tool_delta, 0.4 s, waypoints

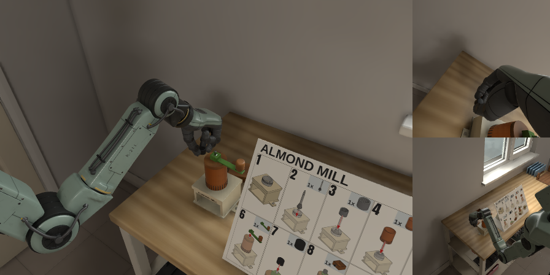R -49 613 732, 0 100 1, 73 -1 69, 11, tips 20 40 149, 31 70 150, 9 71 151, -13 50 69. Camera 727, -4 62 78, 100 6 0

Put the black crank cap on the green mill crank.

R448479425501500512489t500514496i499494498m500492497r500501499
